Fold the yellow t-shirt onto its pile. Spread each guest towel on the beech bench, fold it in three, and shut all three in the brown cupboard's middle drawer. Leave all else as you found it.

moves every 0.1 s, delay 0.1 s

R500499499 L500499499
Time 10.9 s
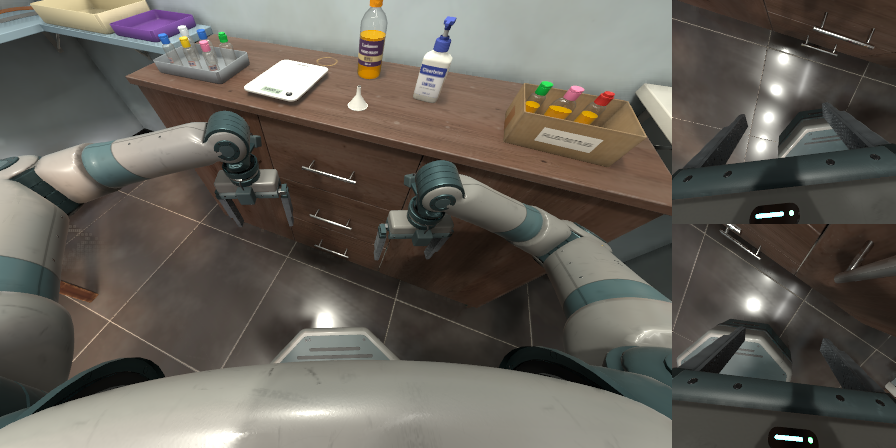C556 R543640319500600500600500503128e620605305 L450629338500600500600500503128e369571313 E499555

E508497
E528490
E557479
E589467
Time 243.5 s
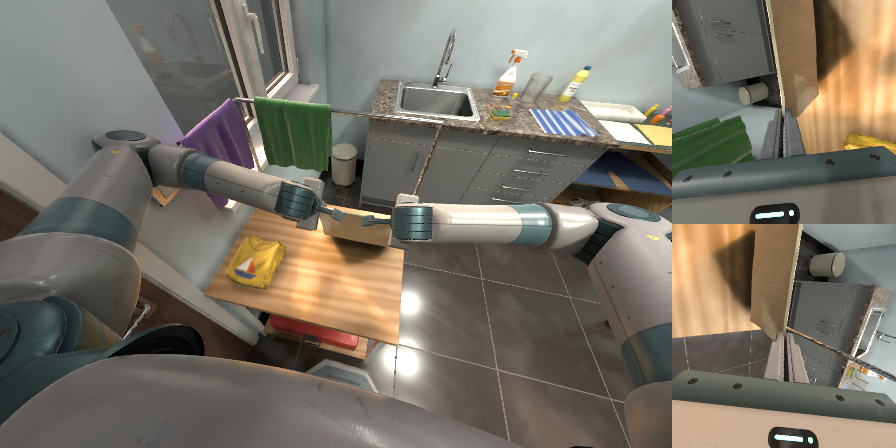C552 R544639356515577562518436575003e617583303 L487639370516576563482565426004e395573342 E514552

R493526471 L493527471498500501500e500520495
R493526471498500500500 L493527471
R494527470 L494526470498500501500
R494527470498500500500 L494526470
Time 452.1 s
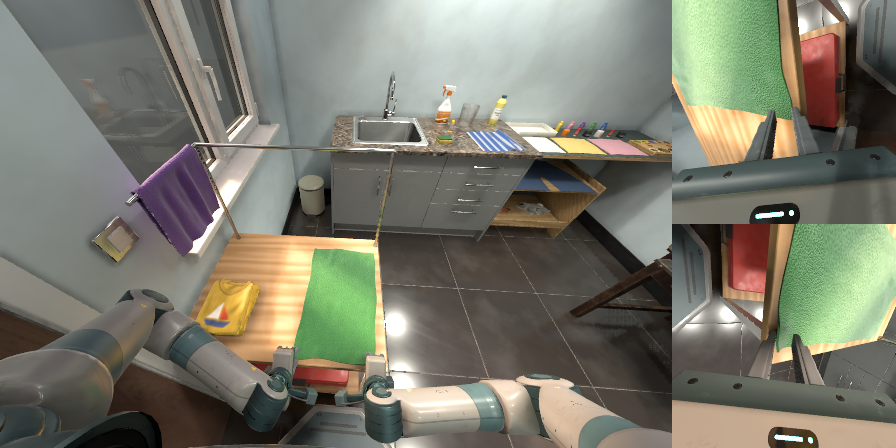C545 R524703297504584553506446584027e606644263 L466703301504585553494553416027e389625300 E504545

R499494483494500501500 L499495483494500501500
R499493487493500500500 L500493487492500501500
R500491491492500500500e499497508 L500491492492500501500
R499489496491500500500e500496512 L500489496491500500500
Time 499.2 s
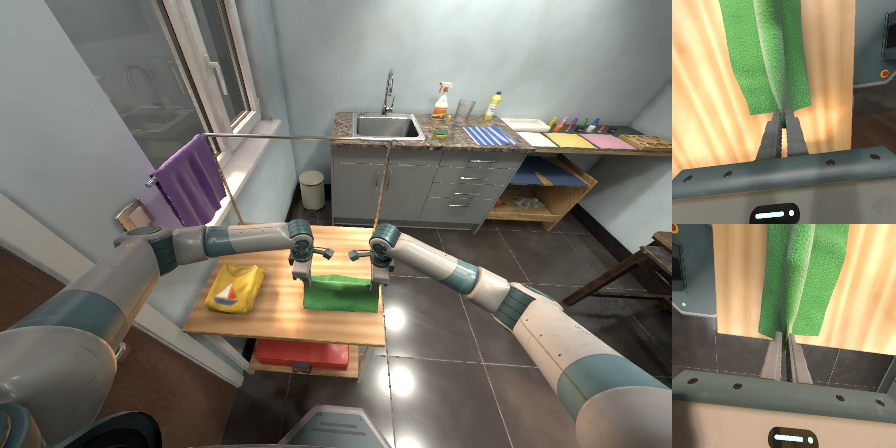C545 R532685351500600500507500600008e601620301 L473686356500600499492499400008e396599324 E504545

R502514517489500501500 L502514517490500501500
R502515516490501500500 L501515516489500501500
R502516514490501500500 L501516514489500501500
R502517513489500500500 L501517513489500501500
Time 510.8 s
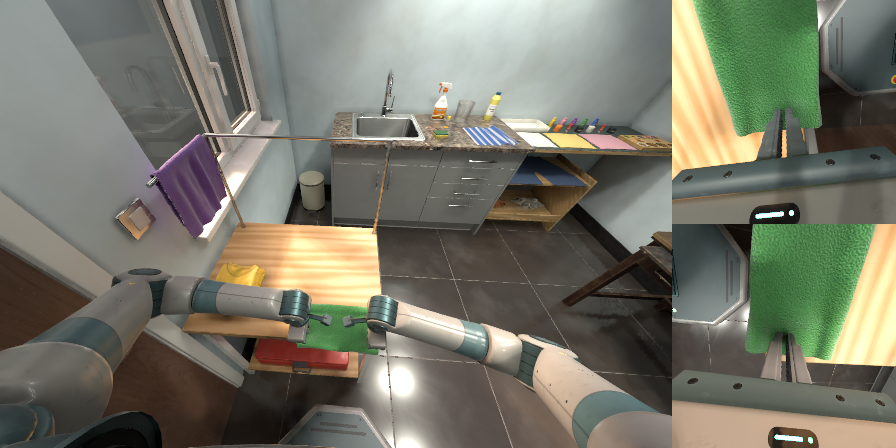C545 R528705318501599514507486599008e607636279 L472705322501599515493515401009e390617309 E504545

R501492495502501500504 L498493493501500500505
R500488495502500500500 L498489494502500500500
R500486497503500500505 L499487496503500500504
R500485499506500500500 L499485498506500500500
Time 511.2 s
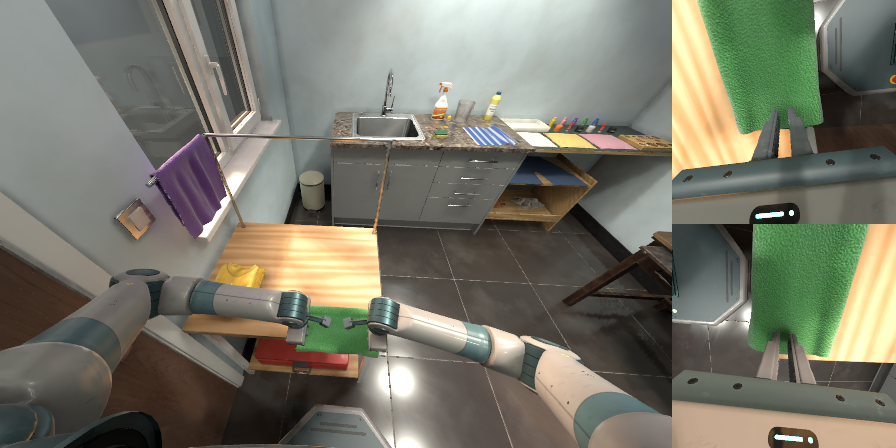C545 R528703316501599516507484598019e607636278 L472703321502599516493516402019e388616308 E504545

R501485501509500499503 L500485500508500500504
R501487501510500499500 L500487501510500500500
R500488501509500499500 L501488501509500500500
R500491501507500500500 L501491501508499499500
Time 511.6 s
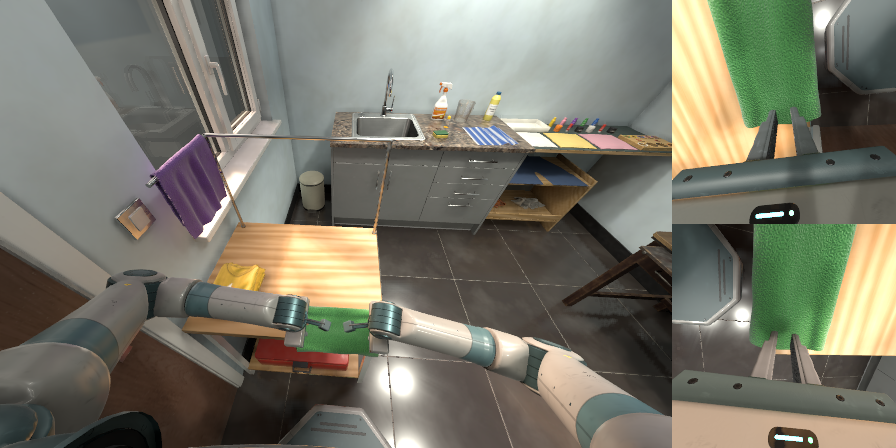C545 R528699317502597523507477597022e608636277 L472699321502597523493523403023e388616308 E504545

R500494501505500500500 L501493501
L500497500504500500500
R500498499502500500503 L500498500502500500500
R500499499
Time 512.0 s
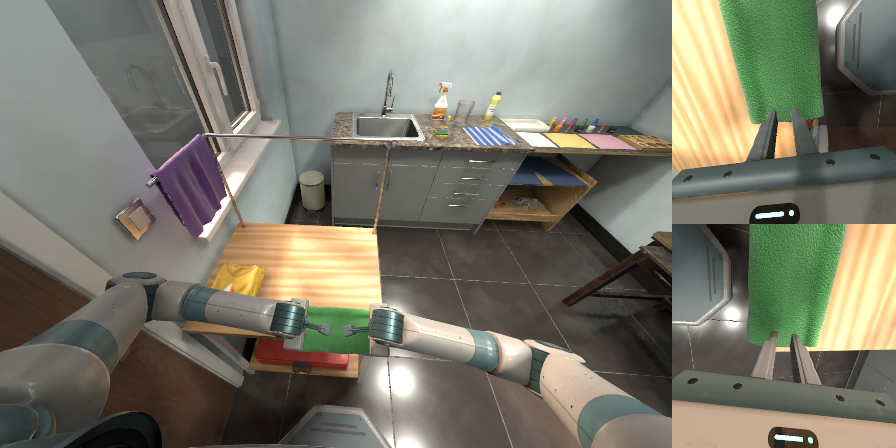C545 R528697318502596529507471595022e609636276 L472697321502596529494529405023e387617307 E504545

L500499499
hold
hold
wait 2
B496500500
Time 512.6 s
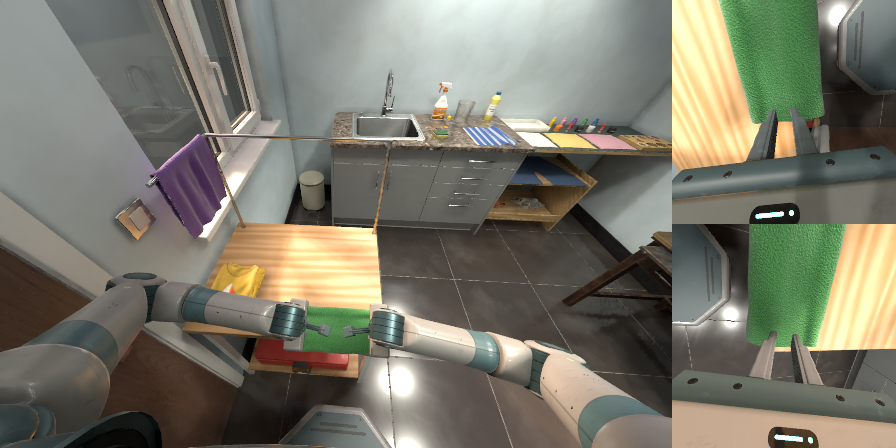C545 R528697317502595530507470595025e609636276 L472697321502595530494530405023e387617306 E504545

B484499500
B468499499
B454498499
B448498499
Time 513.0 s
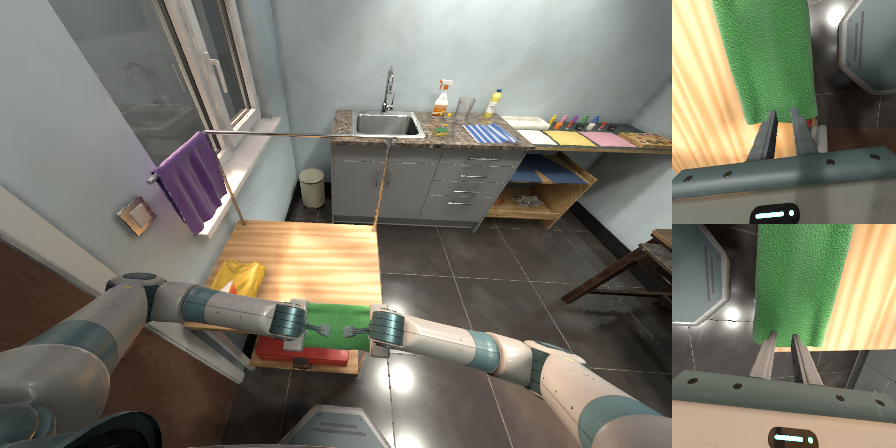C546 R528697315502595530507470595025e609636270 L472697319502595530494530405023e387617300 E504545

B450498500
B459499500
B474499500
hold
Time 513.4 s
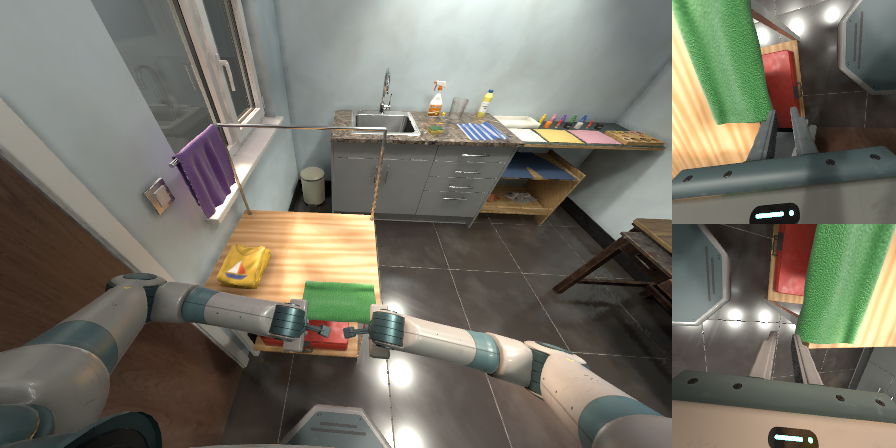C545 R528696319502595531507469595025e609636278 L472696323502595531493531405023e387618309 E504545

hold
hold
hold
hold
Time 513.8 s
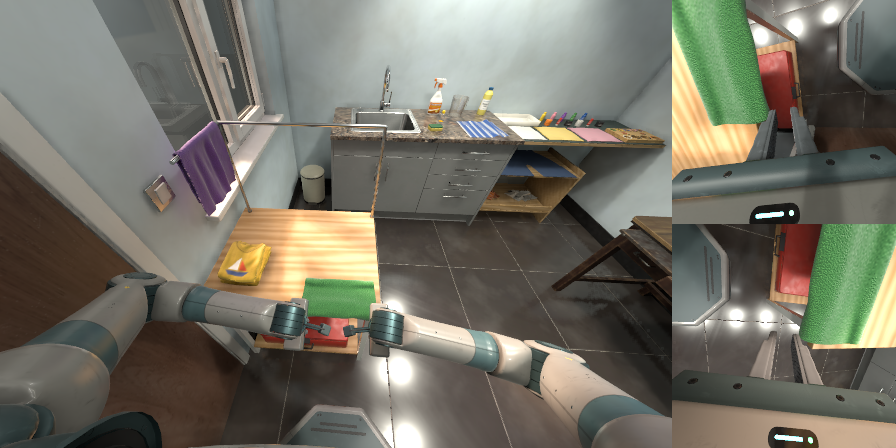C546 R528697317502595530507470595025e609636275 L472697321502595530493530405023e387617305 E504545

hold
hold
hold
hold
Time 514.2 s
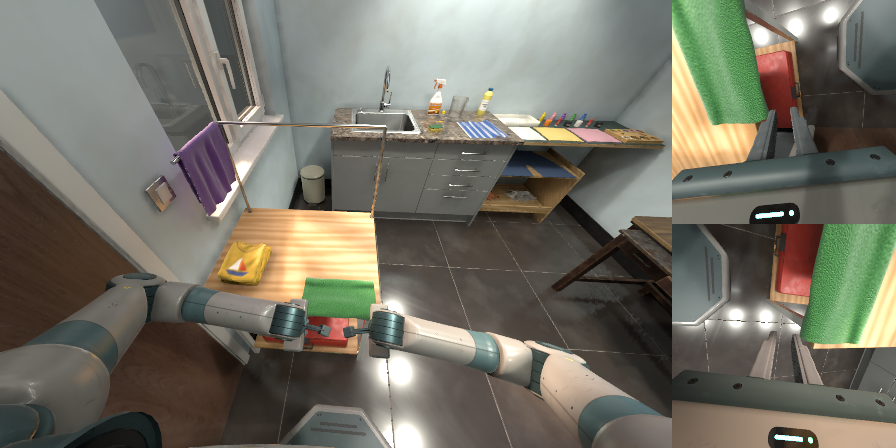C545 R528697318502595530507470595025e609636277 L472697322502595530493530405023e387618307 E504545

hold
hold
hold
hold
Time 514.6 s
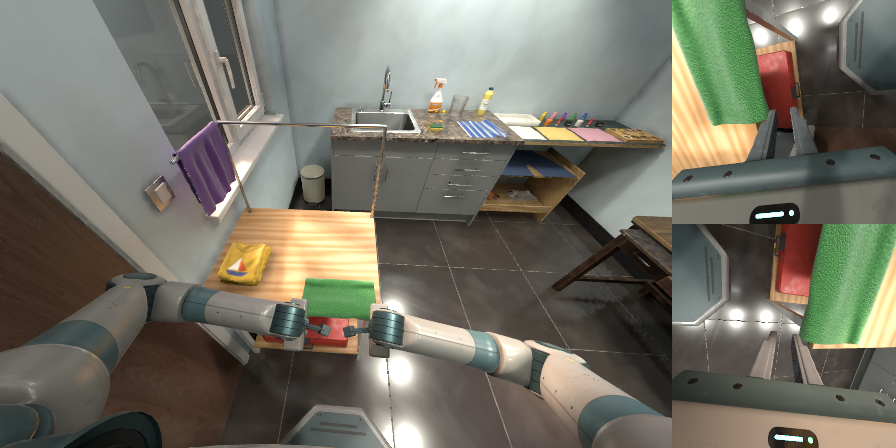C545 R528697317502595530507470595025e609636276 L472697321502595530493530405023e387617306 E504545

R500499500502500500500 L500499500502500500503
R499499501505500500506 L500499501505500500508
R499500502509500499500 L499500502509500499500
R498500502512500499507 L499500502512500499506
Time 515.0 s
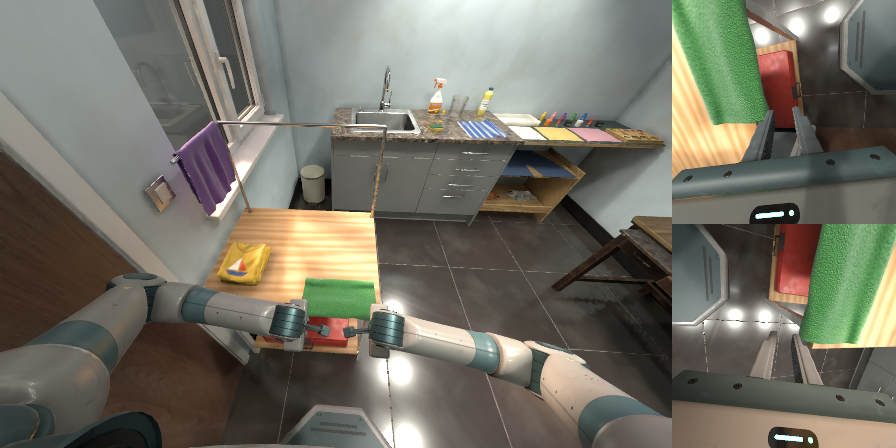C545 R528697318502594533507467594031e609637275 L472697322502594533494533406031e387618305 E504545

R498501503515500499500 L498501503515500499500
R498502505517500499506 L499502504517500499506
R498503505518500498500 L499503505518500499500
R499503506519500498506 L499503505519500499506
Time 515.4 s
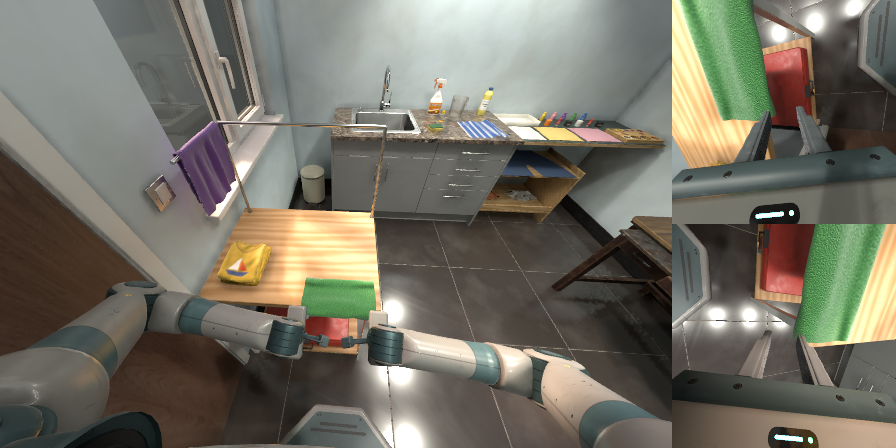C545 R528697319503588547507453588042e608639271 L471697323503588547494547412043e387623301 E504545

R498503505519500498500 L499503506519500499500
R499504505520500499506 L499504505519500499505
R499504505520499499500 L500504505519500498500e504514486
R500505504519499498505 L500504504519501498505
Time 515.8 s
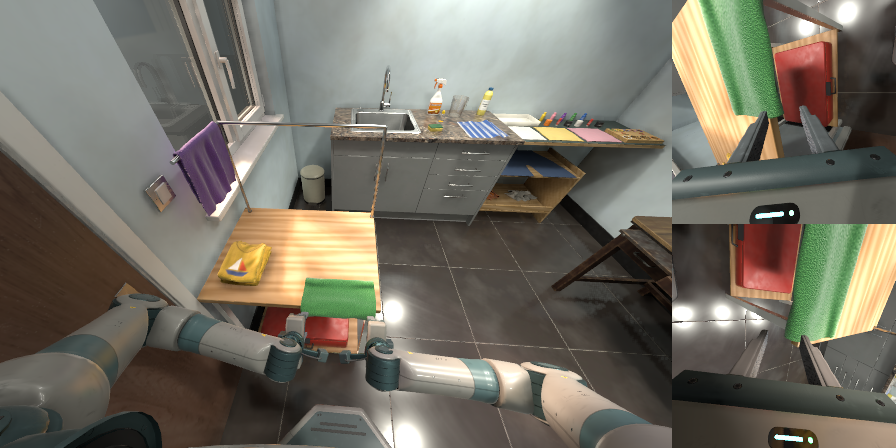C545 R527699321505576564506436576054e607642265 L471699325504577564495564423054e388628296 E504545

R500505505519499498500 L500504505520501498500
R500505505519500499503 L500505505519500499503
R500506506519500499500e493508489 L501507505519500499500
R500508506519500499504e492508491 L501508506519500499504
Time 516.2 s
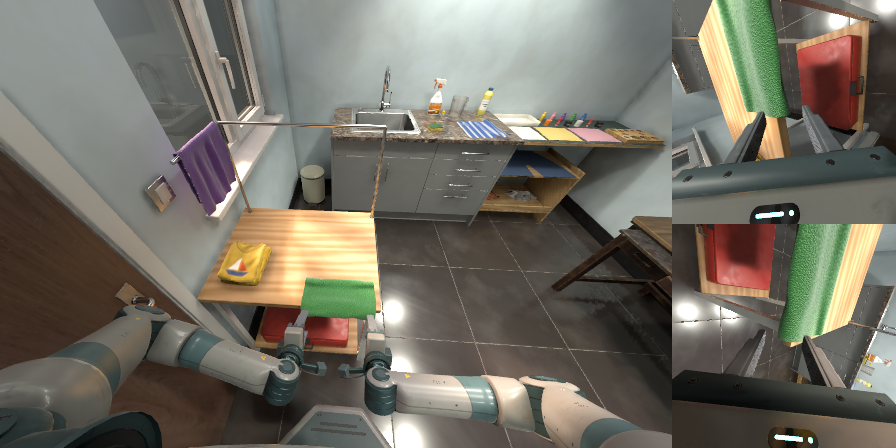C545 R527700323506564577504423563062e606644262 L471700327505564577496577436062e389631293 E504545

R500509507519500499500 L501509507519500499500
R500510507519500499500 L501510508519500499503
R500510506517499499500 L501510507517501499500
R500509505515499499504 L501509505515501499500
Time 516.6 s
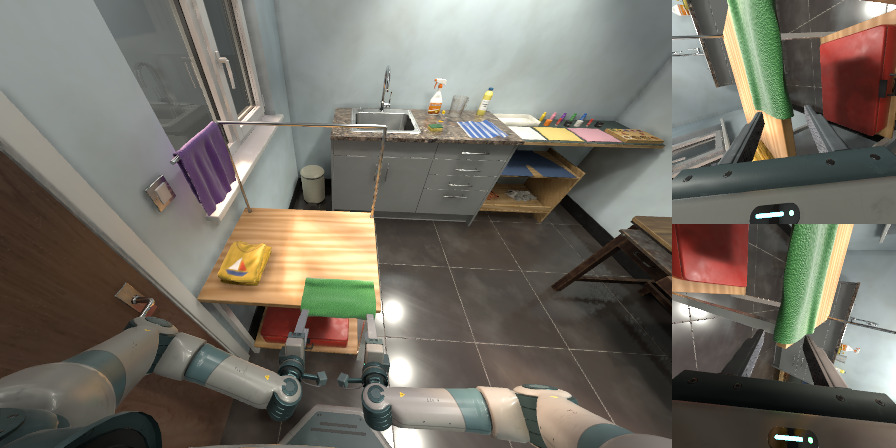C545 R527704326507544590503410544066e602648258 L471704330506544589497590456069e394638287 E504545

R500507505512499499500 L501507503512501499500
R500505503509500499500 L501505503509500499500
R501503502 L500503502
Le504501502
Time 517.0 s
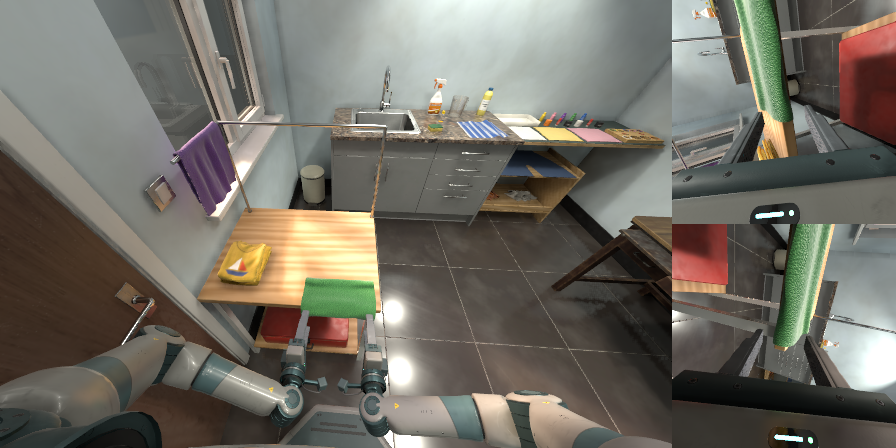C545 R527706328506533594502405533070e600649257 L471706332507533594497594467069e396640285 E504545

hold
hold
hold
hold
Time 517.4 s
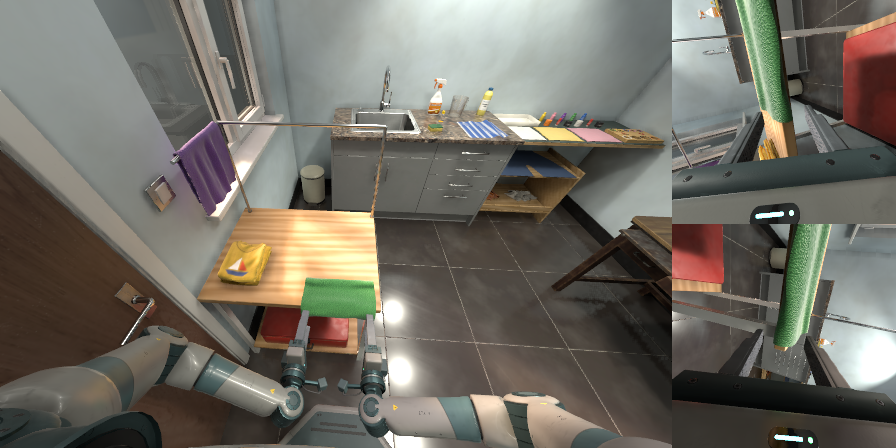C545 R527706328507531595502405531070e599650257 L471707332507531595498595469069e397641285 E504545

R500500501 L500500501
R500502503 L500501504
R500503507 L500503507
R501504510 L501504510
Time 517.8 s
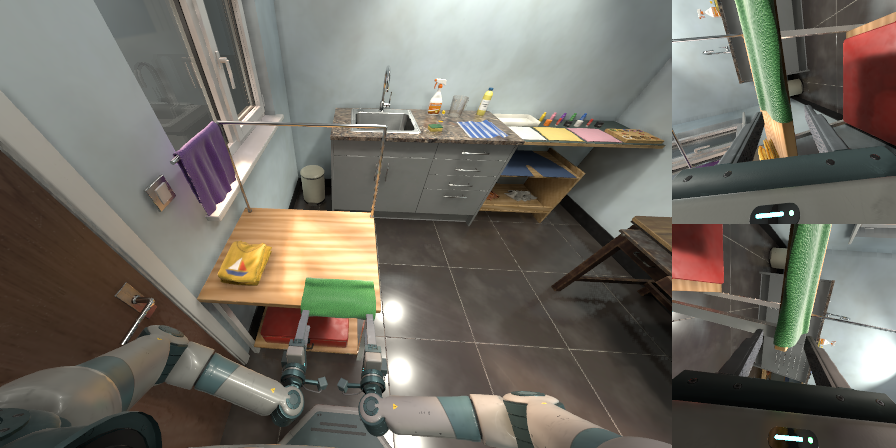C545 R527707329507531595502405531070e599650257 L471707333507531595498595469069e397641286 E504545

R501504513 L501504513
R501504514 L501503515
R501503515e498497512 L501502516
R501502516 L501502516
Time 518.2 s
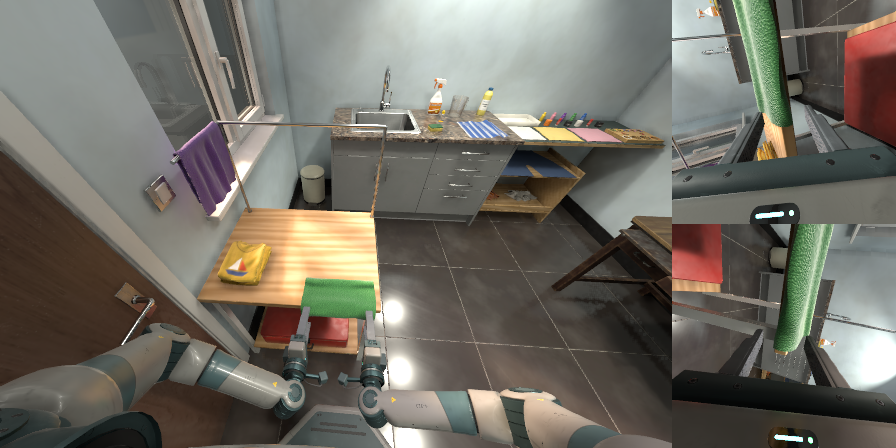C545 R528708333507531595502405531070e598649258 L472708337507531595498595469069e398640287 E504545

R501501515 L501501515
R501501513 L501501513
R501500510 L501500510
R501499508500500500490 L501499507500500500491
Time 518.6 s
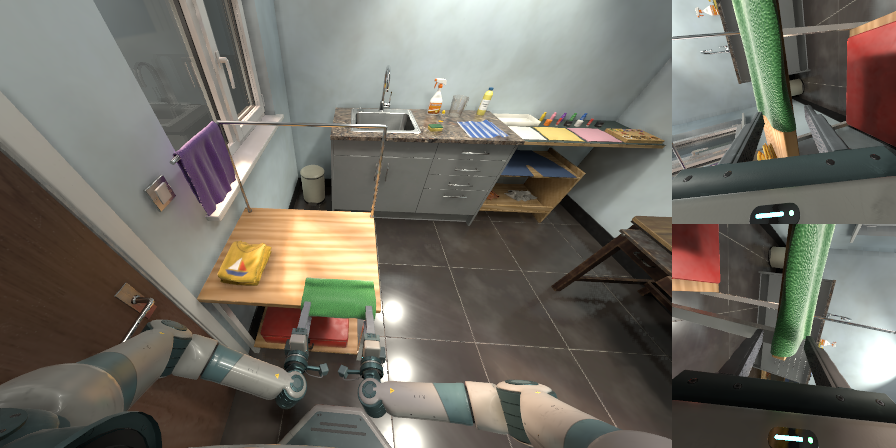C545 R528709338507531595502405531070e597649261 L472709342506531595498595469069e399640288 E504545

hold
R500497502500500500485 L500497502500500500490
R500496501 L500496501
R500495500500500500491 L500495500500500500491e500497505
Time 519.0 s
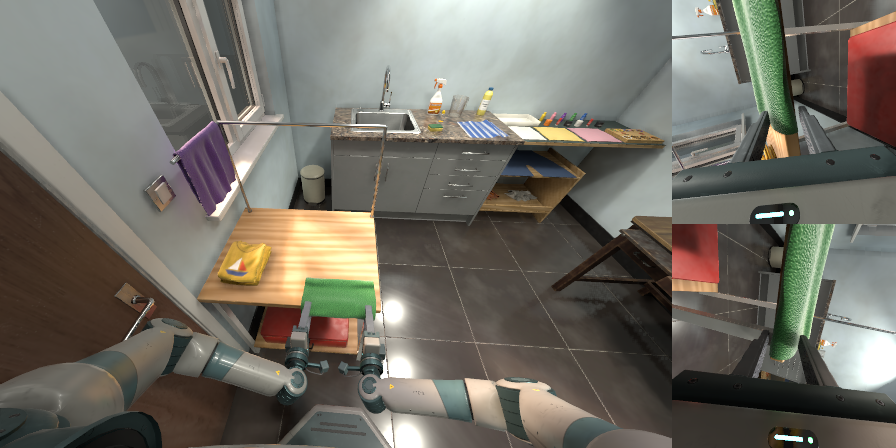C545 R528709339507531595502405531050e597648262 L472709343507531595498595469050e399639289 E504545

R501495500 L500495500
R501495500500500500489 L500495500501500500490
R501495500 L500495500
R500495500500500500490 L500495500500500500490
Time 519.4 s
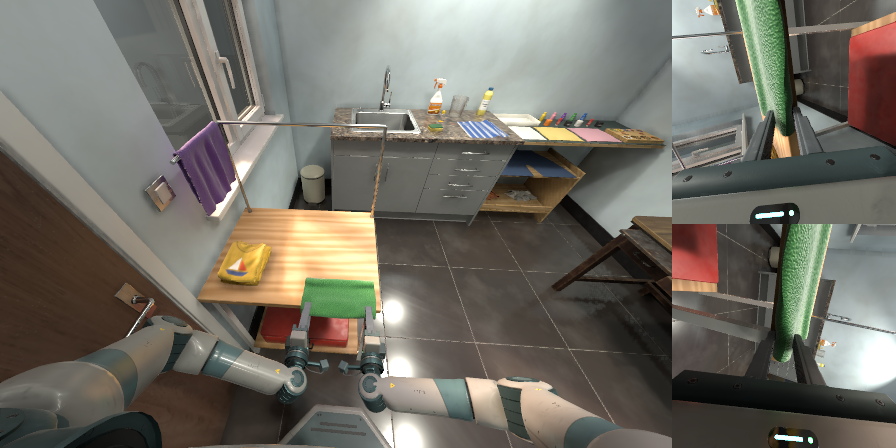C545 R528707340507531595502405531030e598648263 L472707344507531595498595469031e399638290 E504545

hold
R500497499 L500497500
hold
R500498499
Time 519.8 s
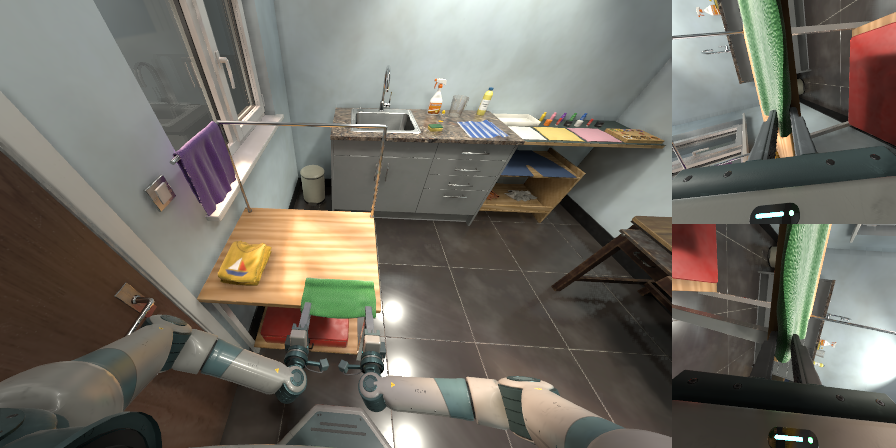C545 R528706340507531595502405531023e598648263 L472706344507531595498595469021e398638291 E504545

hold
R500499499500500500490 L500499499500500500490
R500499499500500500490 L500499499500500500490
R500499499500500500490 L500499499500500500493
R500499499500500500490 L500499499500500500494
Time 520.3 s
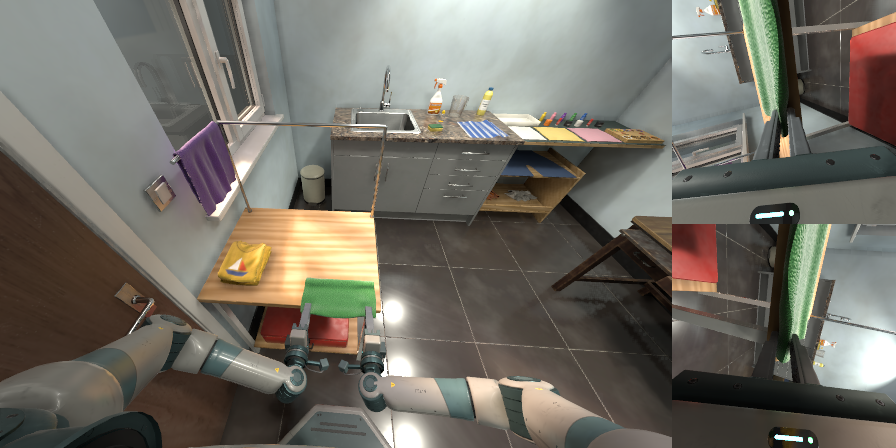C545 R528706340507531595502405531020e598648263 L472706344507531595498595469009e398638291 E504545

R500499500500500500490
R500499500500500500490
hold
R500500499
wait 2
R500496500499500501500 L500498499499500500500
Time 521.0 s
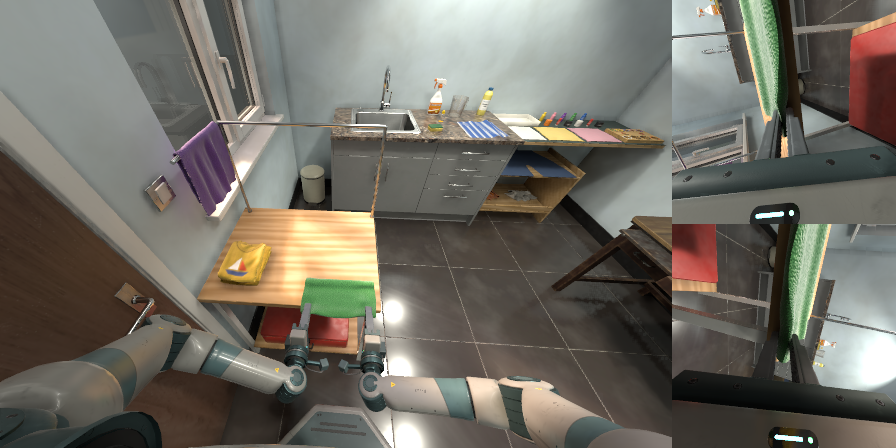C545 R528706340507531595502405531020e598648263 L472706344507531595498595469009e398638291 E504545

R500493501498500501500 L500494500498500500500
R501488502496500501500 L500490502496500500500
R501485503494500500500 L501485503494500501500
R500482503492500500500 L501481504492500501500
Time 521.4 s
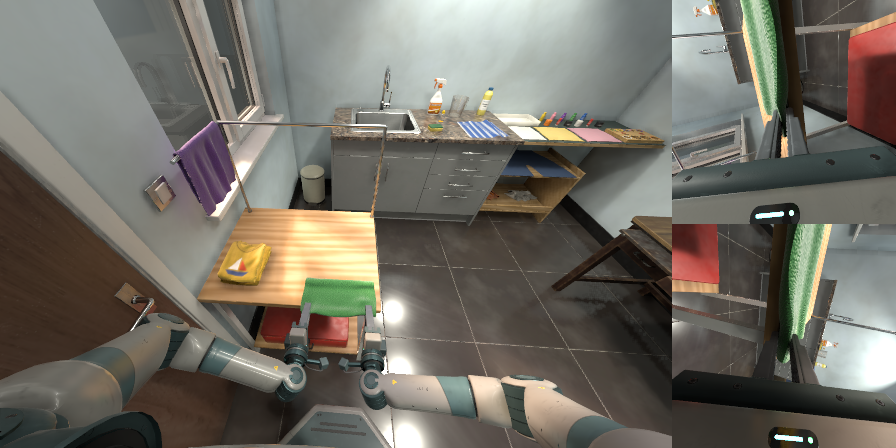C545 R528704340506534594503406534019e599647263 L472704344507534594498594466009e397637291 E504545

R501480504491500500500e512488513 L501479505491500501500
R501478505491500501500 L500478505491500500500
R501477505490499501500 L501477505490500500500
R500477505490500501500 L501477505490500501500e490480517
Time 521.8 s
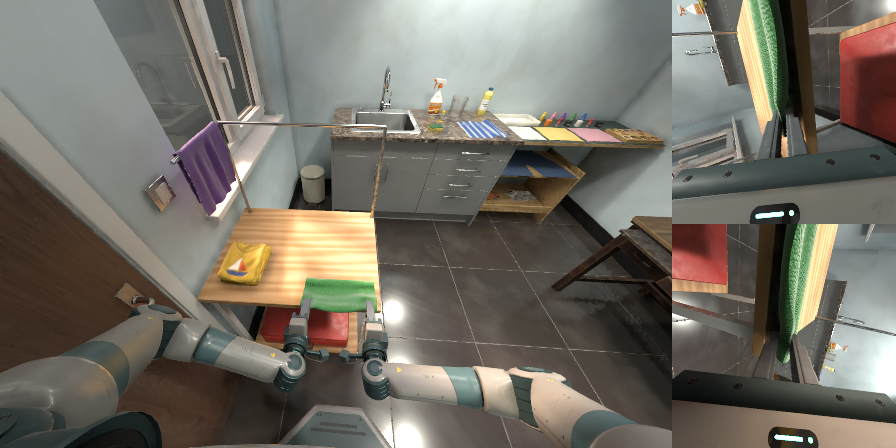C545 R528698342506544590503410544019e604643267 L472698346506544590497590456009e393631295 E504545

R501477505490500501500 L501477505490500501500e491480518
R501477505489500501500 L501477505489500501500
R501477505489500501500 L500477505488500501500
R500477505488500501500 L500477505488500501500
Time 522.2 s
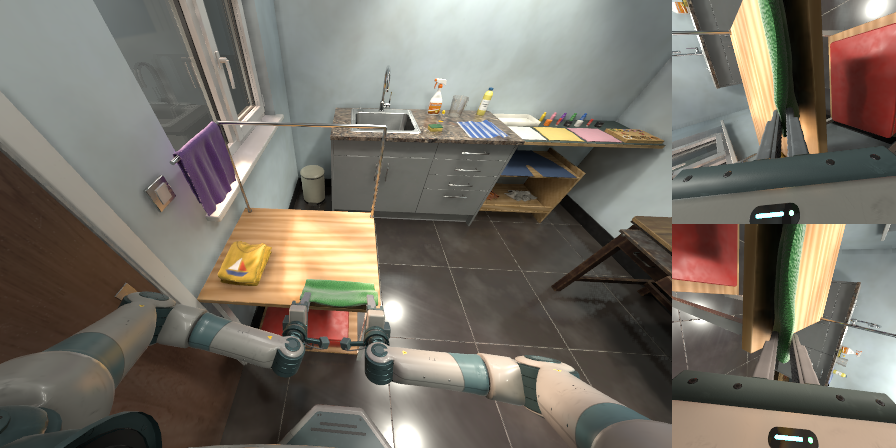C545 R529692344505553585504415553019e606640271 L473692347506553585496585447009e390627299 E504545

R500477505488500500500 L500477505488500501500
R500477504488500500500 L501478505488500501500
R501477504488500501500 L501477505488500501500
R500477503488500501500e503484523 L501477504488500501500e496476519
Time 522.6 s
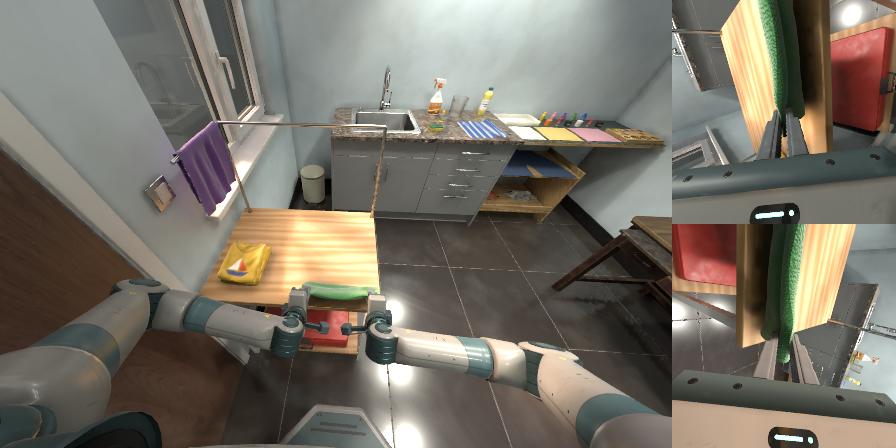C545 R529684345505565576505424565019e608636277 L473684350505565576495576435009e388619305 E504545

R500476503488500501500 L501476502488500501500e497475520
R500476501487500501500 L500476501487500501500
R500476500487500501500 L500476500487500501500
R500476499487500501500 L500476499486500501500
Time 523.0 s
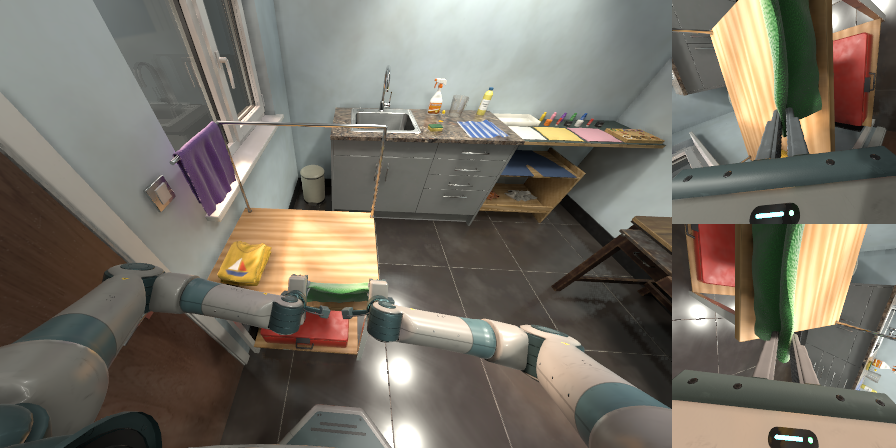C545 R529678346504574567506432573019e609632283 L473678350505573568495568427009e387613310 E504545

R500477498487500501500 L500477498486500501500
R500478499487500501500 L500478498487500501500
R500480498489500500500 L500480498488500501500
R500484498491500500500 L500484498491500501500
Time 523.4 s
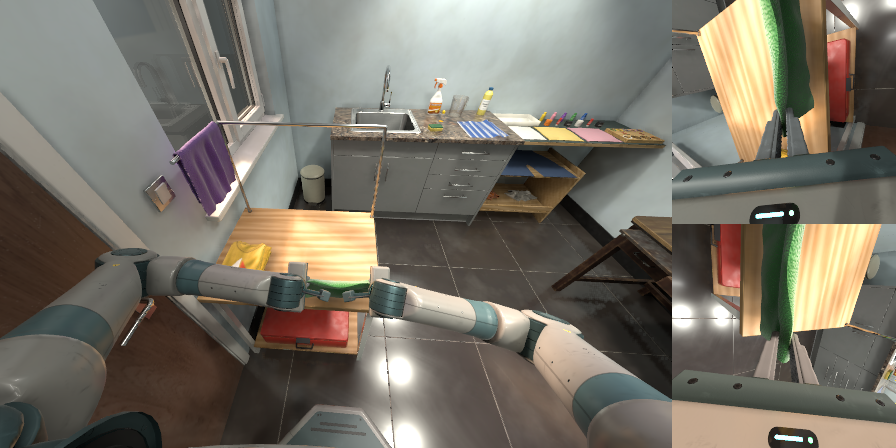C545 R529670346503583555506445583018e608627290 L473670350504583555494555417009e386604315 E504545

R500488497494500500500 L500488497493500500500
R500492498496500500500
hold
hold
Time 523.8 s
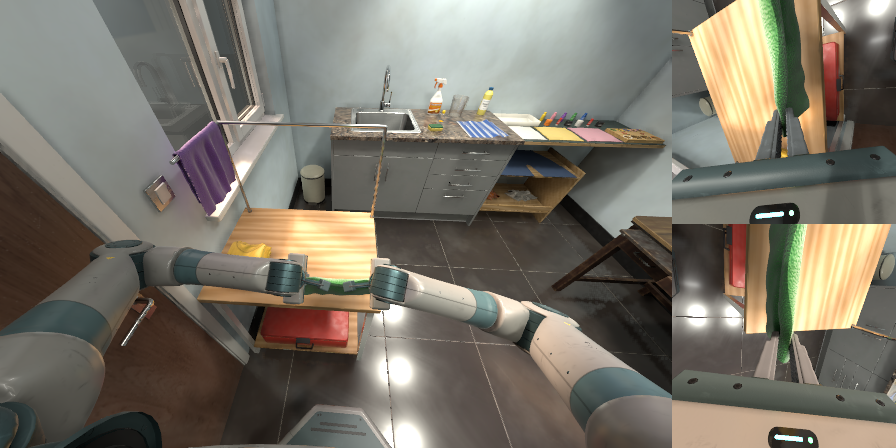C545 R529667346503586550506450586018e607625292 L473667350504586550494551414009e386602317 E504545

hold
hold
hold
hold
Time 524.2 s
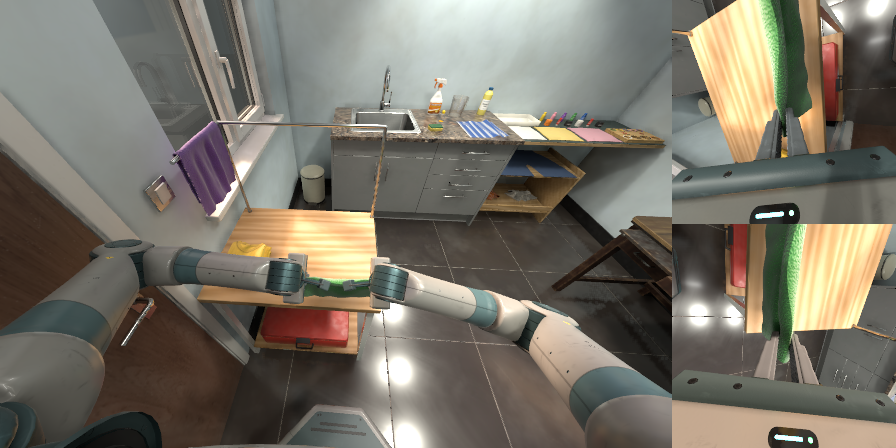C545 R529667346503587550506450586018e607625293 L473667350504586550494550414009e386602317 E504545

hold
hold
hold
hold
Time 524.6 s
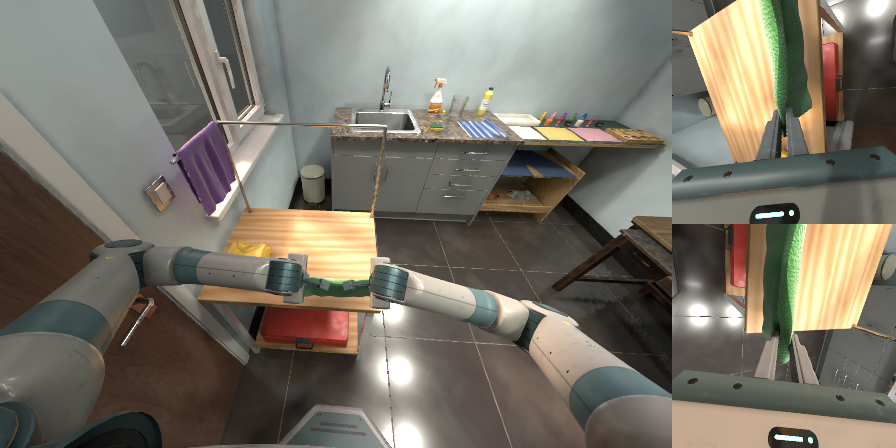C545 R529667346503587550506450586018e607625293 L473667350504586550494550414009e386602317 E504545

hold
hold
hold
hold
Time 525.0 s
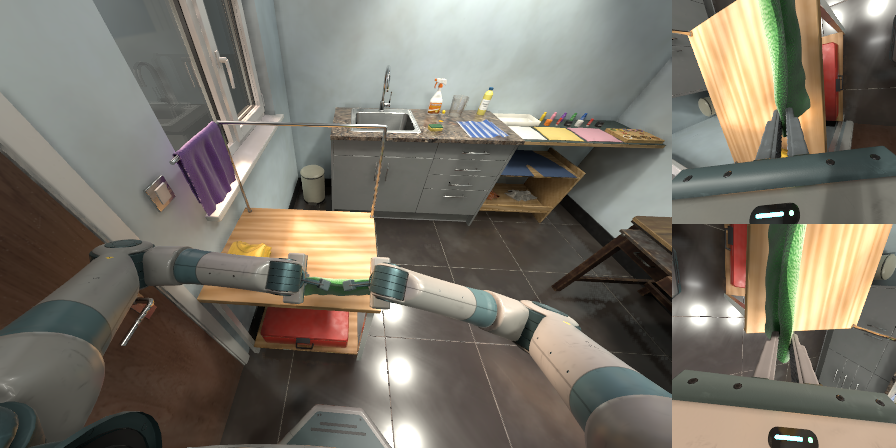C545 R529667346503587550506450586018e607625293 L473667350504586550494550414009e386602317 E504545

hold
hold
hold
hold
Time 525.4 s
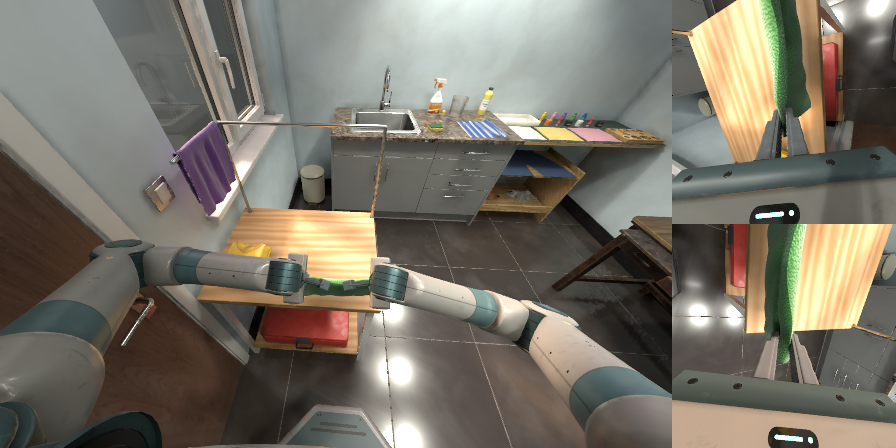C545 R529667346503587550506450586018e607625293 L473667350504586550494550414009e386602317 E504545

hold
B501499497
B503497491
B506495483
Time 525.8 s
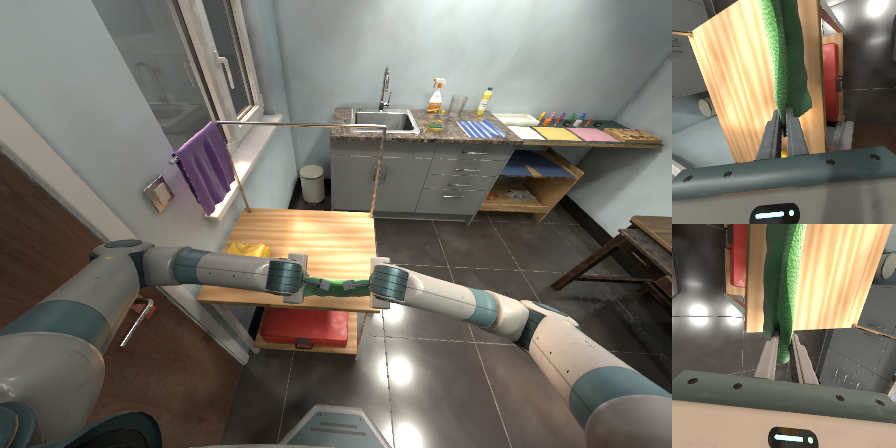C545 R529667346503587550506450586018e607625293 L473667350504586550494551414009e386602317 E504545

B509493474
B512490466
B515487458
B517485451
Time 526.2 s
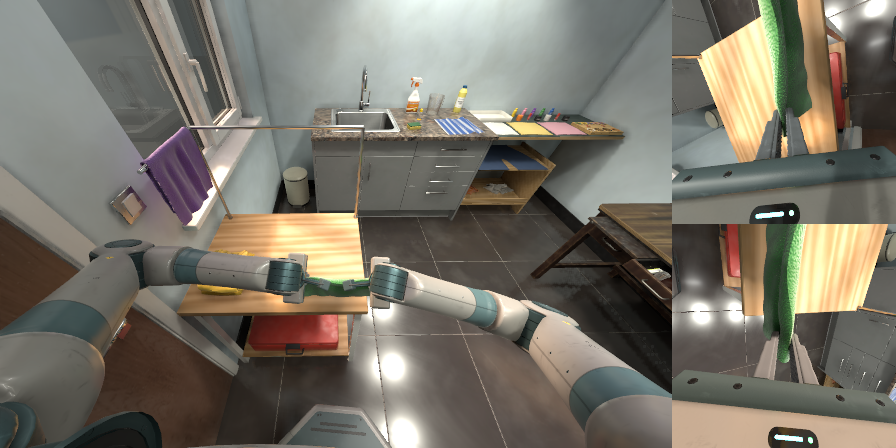C545 R529667346504587550506450586018e608625293 L473667350504586550494550414009e386602317 E504545

B519483444
B521481438
B523480432
B524478427
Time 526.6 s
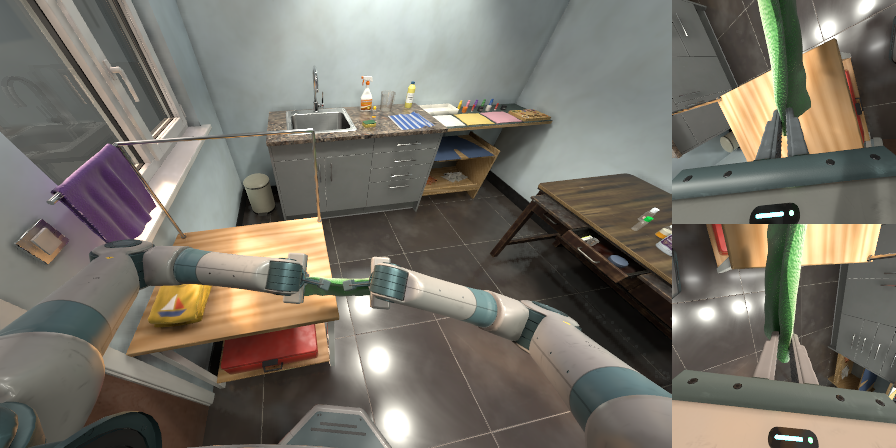C545 R529667346503587550506450586018e608625293 L473667350504586550494550414009e386602317 E504545

B525477424
L502498499500500501500 B526475421
B527475418
B528474416
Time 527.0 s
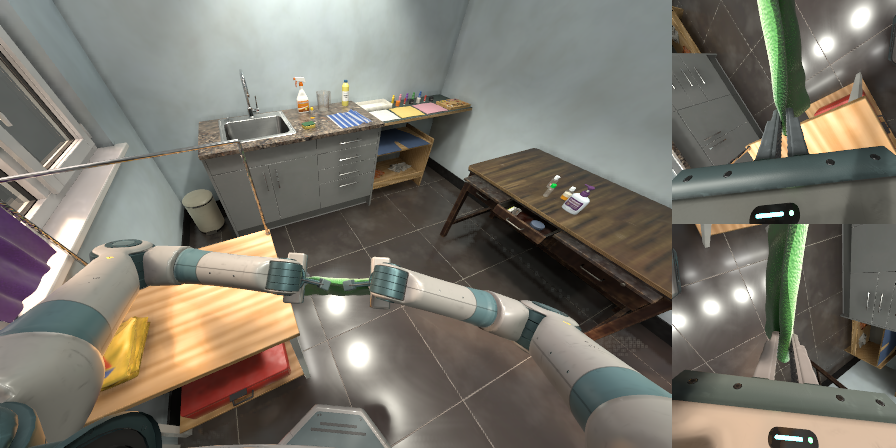C545 R529667346503587550506450586018e608625292 L473667349504587550494550414009e386602317 E504545

B528474416
R501499499500499500494 L500499498 B528474417
R501499498501500500494 B527475418
B526475419
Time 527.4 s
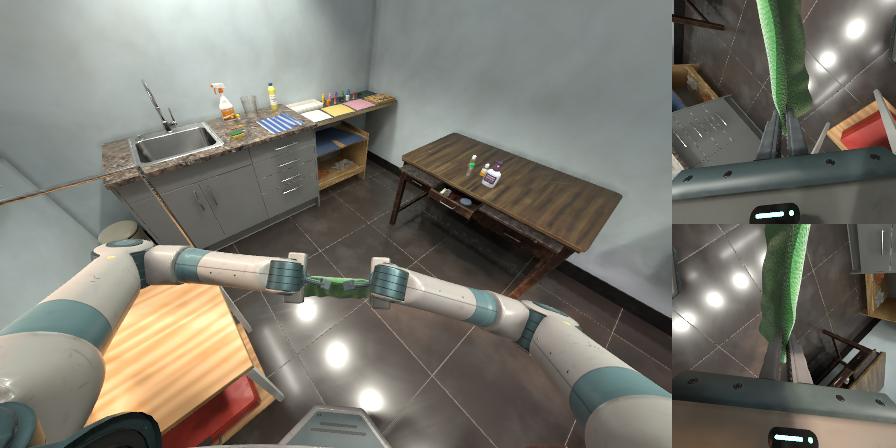C546 R529667345503587550506450586009e607625292 L473667349503587550494550414009e386602316 E504545

B525476422
B525478427
B523479431
B521481436
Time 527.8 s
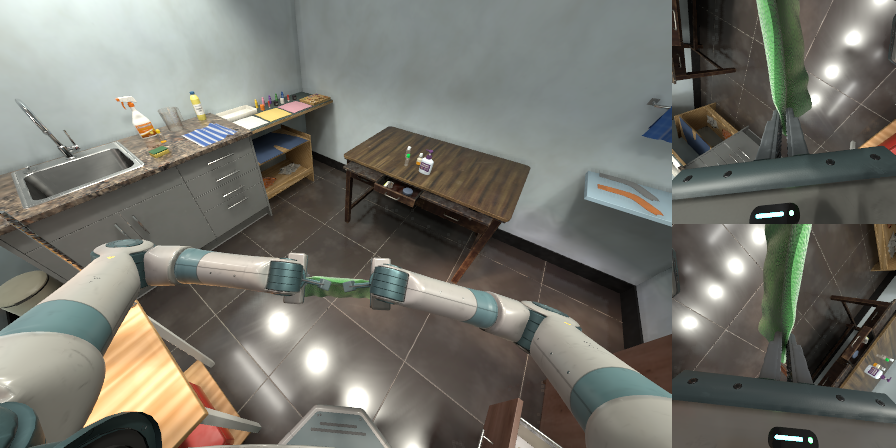C546 R528667345503586550506450586009e607625292 L473667349503587550494550414009e386602317 E504545

B519483442
B518485449
B515487456
B512489464
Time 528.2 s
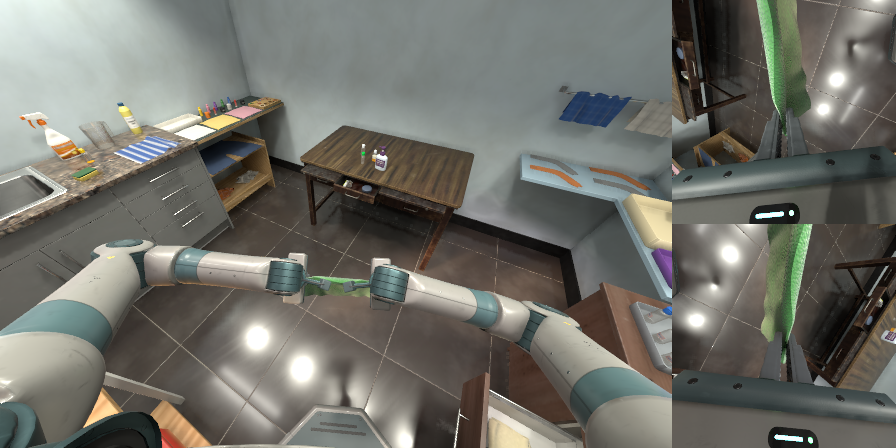C545 R528667345503586550506449586009e607625292 L473667349503587550494550414009e386602317 E504545

B510491472
B507494480
B504497488
hold
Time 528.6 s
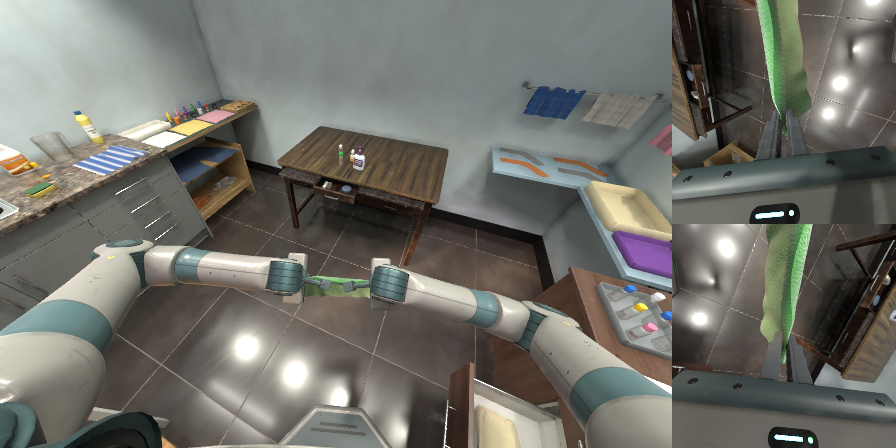C546 R528667345503586550506450586009e607625292 L472667349503587550494550414009e385602317 E504545

B501501496
B503502491
B505503484
B507504479
